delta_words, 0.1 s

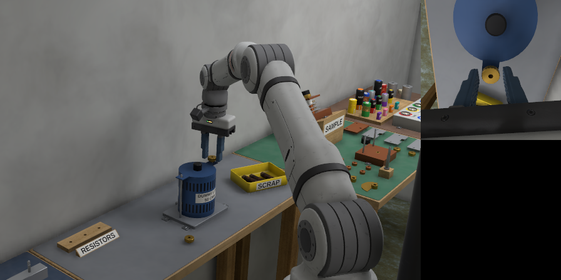R 30 649 1521, 0 100 0, -89 0 46, 32. Camera 1603, 1 37 93, 100 -4 0

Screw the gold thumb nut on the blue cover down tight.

R right 0 ccw 28 close 17
